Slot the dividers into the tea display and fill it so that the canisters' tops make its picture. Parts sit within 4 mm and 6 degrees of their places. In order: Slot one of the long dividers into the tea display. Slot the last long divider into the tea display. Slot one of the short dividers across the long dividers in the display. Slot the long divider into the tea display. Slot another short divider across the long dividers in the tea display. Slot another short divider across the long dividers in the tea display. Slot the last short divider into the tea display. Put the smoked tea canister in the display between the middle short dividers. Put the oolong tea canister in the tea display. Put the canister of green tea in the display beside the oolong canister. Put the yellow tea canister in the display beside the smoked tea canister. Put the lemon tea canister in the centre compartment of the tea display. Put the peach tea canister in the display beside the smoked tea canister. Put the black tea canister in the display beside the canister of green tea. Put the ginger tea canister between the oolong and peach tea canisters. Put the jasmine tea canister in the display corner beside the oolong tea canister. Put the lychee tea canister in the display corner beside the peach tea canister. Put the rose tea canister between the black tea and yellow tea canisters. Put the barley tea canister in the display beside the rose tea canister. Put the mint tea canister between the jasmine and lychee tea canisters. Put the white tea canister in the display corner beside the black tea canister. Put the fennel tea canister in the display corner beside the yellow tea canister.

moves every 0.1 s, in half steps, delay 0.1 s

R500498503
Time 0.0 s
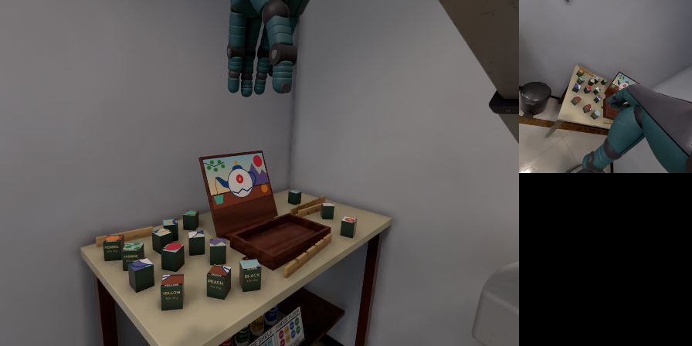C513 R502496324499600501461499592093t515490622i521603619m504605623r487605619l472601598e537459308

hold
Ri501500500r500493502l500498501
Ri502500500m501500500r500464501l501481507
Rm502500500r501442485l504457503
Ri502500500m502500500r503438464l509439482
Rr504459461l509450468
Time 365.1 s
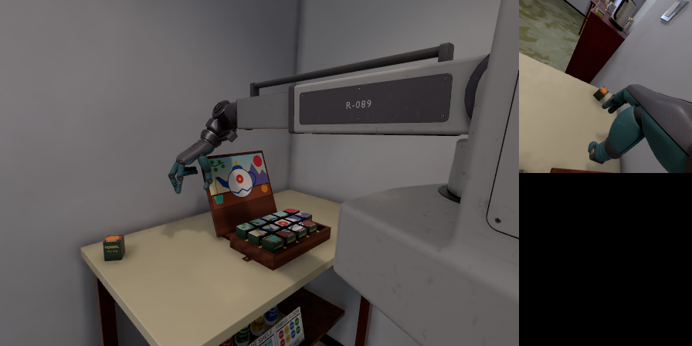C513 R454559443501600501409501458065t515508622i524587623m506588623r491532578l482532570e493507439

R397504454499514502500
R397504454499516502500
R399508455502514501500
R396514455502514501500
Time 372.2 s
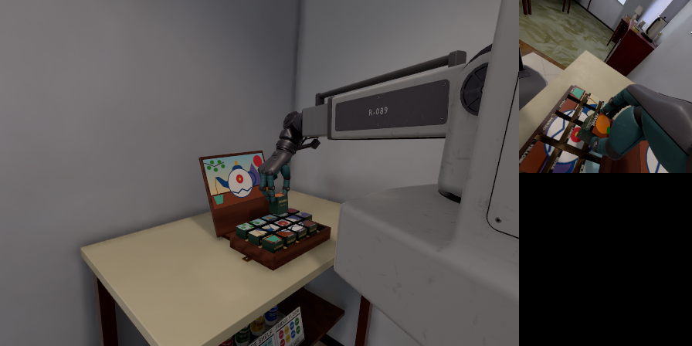C513 R521565453509600500423507437037t515516622i524568623m506568623r492529564l483531556e543511450

R608498533499488494500
R603504532501488496500
R579526524501490496500
R551548515500492497500
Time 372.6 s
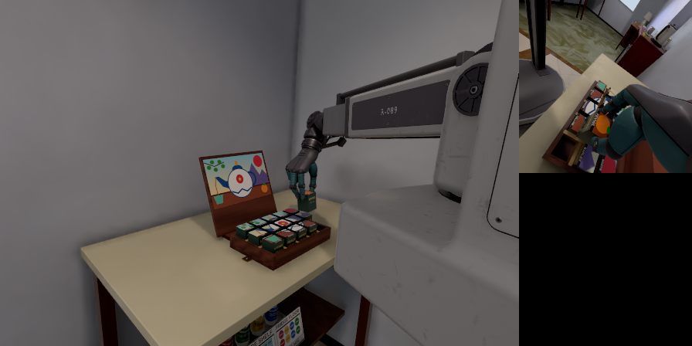C513 R543565459511599500428508431037t515516622i524568623m506568623r492529564l483531556e559510456

R523554510
R506548505
R500532500
R500518500t502513498i499493499m499495498
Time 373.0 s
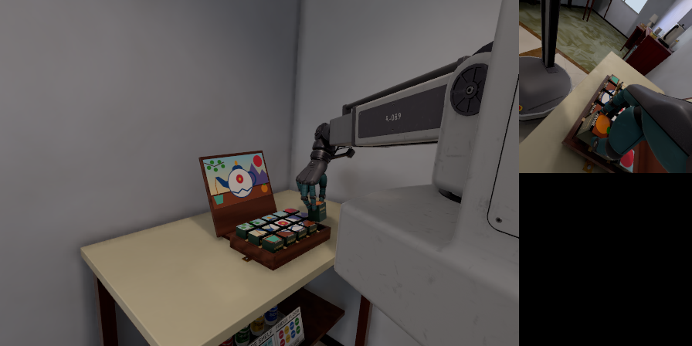C513 R550575461512599500431509428037t515516622i524568623m506568623r492529564l483531556e564519459

hold
R500504503
hold
hold
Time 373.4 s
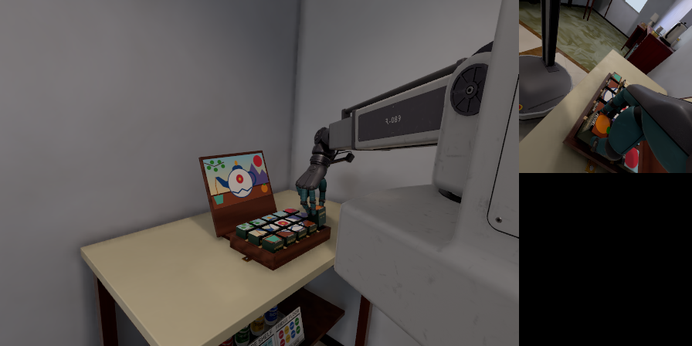C513 R550577461512599501431509428037t516516622i524568624m505568623r492529564l483531556e563521459

R500500500
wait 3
R500500503498500499500
R500504503497500498500
R502508501497500498500
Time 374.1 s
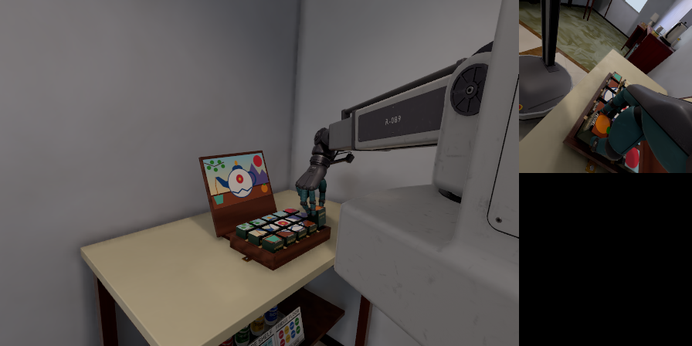C513 R550578461513599500431509428037t516516622i524568624m505568623r492529564l483531556e563521459

R502510501
R500508500
R497504500
R496504502t500513498
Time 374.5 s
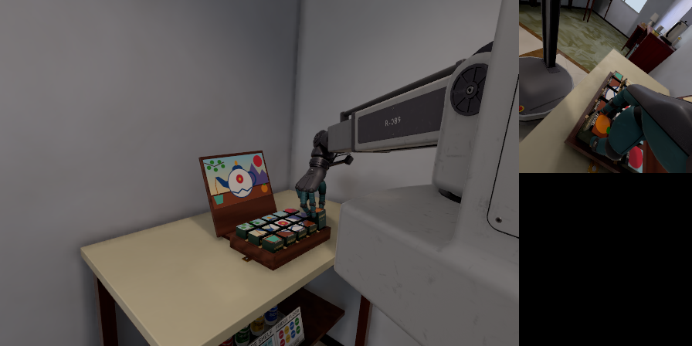C513 R550580461514599499431509428037t516516622i524568624m505568623r492529564l483531556e563523460

R499508502
R502510501
R506510502499500504500
R509510502500500510500
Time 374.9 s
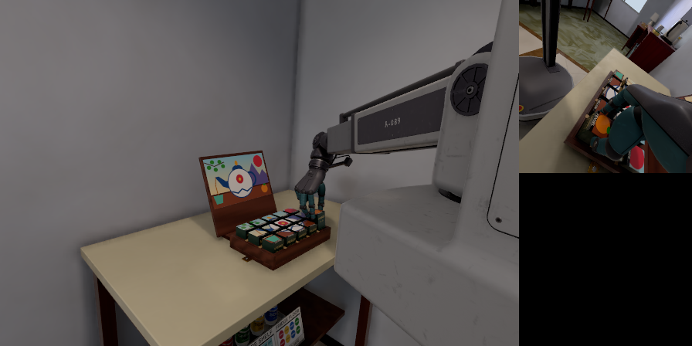C513 R549581461514599499431509428037t515516622i524568624m505568623r492529564l483531556e563524460

R510508503499500512500
R509508502499500512500
R508508503499500512500
R506510502500500510500
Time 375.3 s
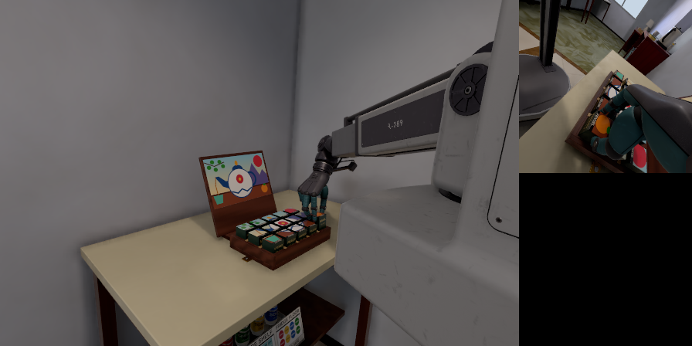C513 R551583461506600498430503428037t515516622i524568624m505568623r492529564l483531556e567527460

R503510502501500506500
R502510501
R502510501
R502510501
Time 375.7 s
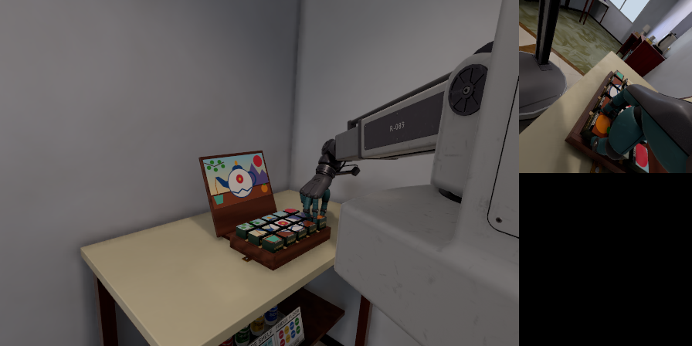C513 R551585461502600499430500428037t515516622i524568624m505569623r492529564l483531556e570529460

hold
hold
R499500502500500500500
hold
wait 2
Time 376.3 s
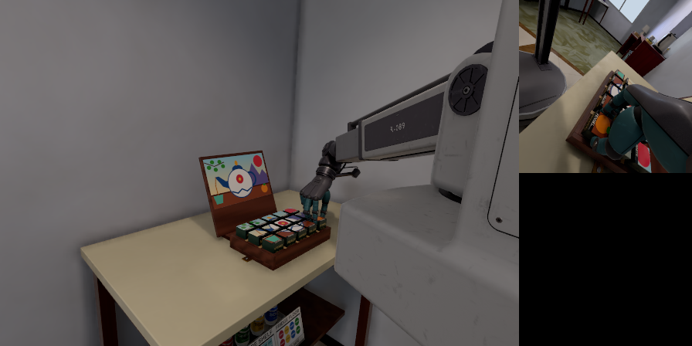C513 R552586461501600498430499428037t515516622i524568624m505568622r492529564l483531556e570530461

hold
Rt500506499i500496499m500498499r500500499
R500502503t500501500i500501500m500501500r500500501
Rt500499500r499500500
Rm500501500r500500499
Rt500499500i500501500m500502500r500500499
Rt500499500
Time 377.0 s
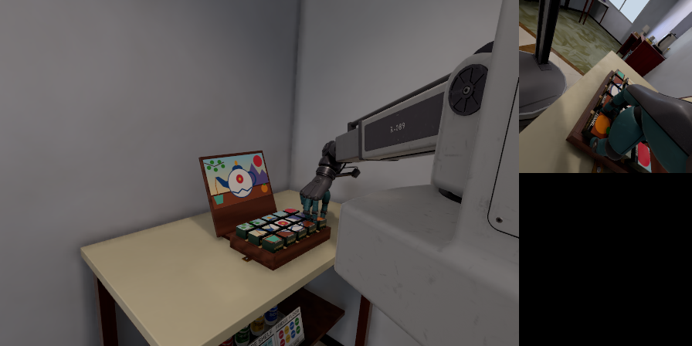C513 R552586461501600498430499428040t515514623i524569624m506568622r492529565l483531557e570530461

Rt500495500i500505500m500507501r500500501
Rt500494499i500509499m500514501r500500503l499501504
Rt500493499i500514499m500520501r499502509l500500505
R498502499i500516499m501523500l500500510
